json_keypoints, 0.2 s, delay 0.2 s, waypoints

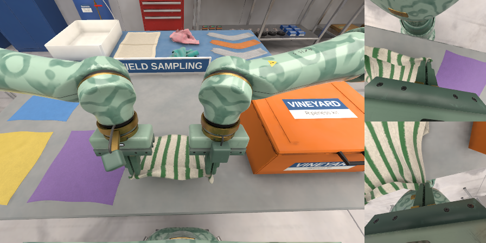R 290 -70 123, -27 0 -96, 0 -100 0, 2. L 288 115 124, -26 -2 -96, -1 100 -1, 2. Base. Head 0 52. Camera 161 0 469, 62 0 -78, 0 -100 0
{"right": {"points": [321.5, -69.7, 238.7, 289.6, -58.4, 123.0, 289.6, -80.7, 123.0]}, "left": {"points": [319.9, 117.2, 239.6, 288.2, 126.5, 123.7, 288.5, 104.3, 124.0]}, "base": [0.0, 0.0, 0.000], "head": [0.000, 0.900]}

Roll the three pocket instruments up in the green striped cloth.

{"right": {"points": [316.6, -69.7, 197.2, 279.6, -59.6, 83.0, 279.6, -79.6, 83.0]}, "left": {"points": [322.6, 117.0, 197.2, 283.2, 125.4, 83.7, 283.5, 105.4, 83.9]}, "base": [-0.2, 0.0, 0.000], "head": [0.008, 0.899]}
